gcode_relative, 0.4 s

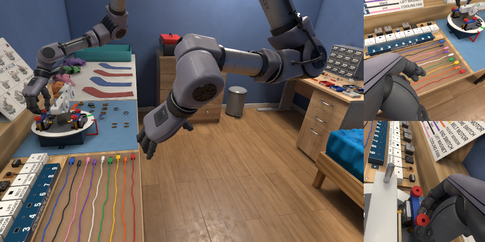R 350 -421 141, -7 7 -100, 88 47 -3, 16, tips 14 31 124, 22 61 125, 5 62 125, -11 40 61, -27 38 56. L 180 211 269, -53 -26 -81, -77 55 32, 96, tips 15 12 123, 26 -105 124, 5 -106 125, -16 -106 122, -40 -102 103. Base. Camera 493 598 568, -60 -65 -46, -75 66 5

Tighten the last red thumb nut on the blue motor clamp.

T1 G91 G1 X1.1 Y-0.3 Z0.7 A-3.9 B0.5 C-42.5 S1.5
T1 M100 (thumb) -0.8 -2.8 1.7
T1 M100 (index) -0.1 1.4 1.2
T1 M100 (middle) 0.0 0.3 1.7
T1 M100 (ring) -0.1 1.3 -4.3
T1 M100 (little) -0.1 1.0 -2.7
